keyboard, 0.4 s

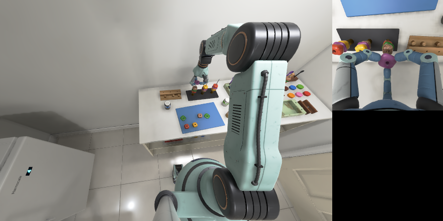R 215 585 552, 0 100 1, -93 0 38, 34, tips 0 -25 132, 22 12 132, -22 12 132. Base. Camera 731, 0 87 49, 100 0 0

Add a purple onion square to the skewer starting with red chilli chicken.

> a1 f32 x14
